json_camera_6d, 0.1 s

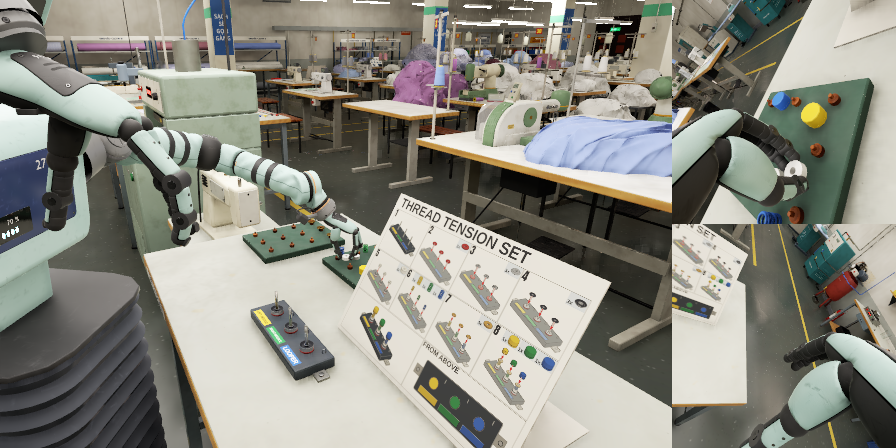R -152 -2 314, 1 93 37, 99 5 -14, 81, tips 13 -10 103, 18 89 104, 3 90 105. L 27 78 1141, 4 93 36, -100 2 8, 14, tips 13 -24 104, 20 -50 106, 5 -51 105. Base. Camera 1336, -1 -93 -37
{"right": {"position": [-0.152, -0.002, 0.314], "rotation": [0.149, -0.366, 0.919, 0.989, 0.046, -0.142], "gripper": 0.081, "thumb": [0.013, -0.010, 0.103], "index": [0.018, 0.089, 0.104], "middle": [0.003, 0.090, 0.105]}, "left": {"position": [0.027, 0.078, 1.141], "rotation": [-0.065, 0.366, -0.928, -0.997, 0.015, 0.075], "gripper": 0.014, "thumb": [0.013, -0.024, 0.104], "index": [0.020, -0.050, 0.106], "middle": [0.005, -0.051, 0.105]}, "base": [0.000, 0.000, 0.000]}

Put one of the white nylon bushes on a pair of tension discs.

{"right": {"position": [-0.153, -0.002, 0.314], "rotation": [0.149, -0.366, 0.918, 0.989, 0.046, -0.143], "gripper": 0.081, "thumb": [0.013, -0.010, 0.103], "index": [0.018, 0.089, 0.104], "middle": [0.003, 0.090, 0.105]}, "left": {"position": [0.021, 0.055, 1.121], "rotation": [-0.099, 0.365, -0.926, -0.994, 0.002, 0.107], "gripper": 0.000, "thumb": [0.013, -0.032, 0.103], "index": [0.019, -0.047, 0.105], "middle": [0.005, -0.048, 0.104]}, "base": [0.000, 0.000, 0.000]}
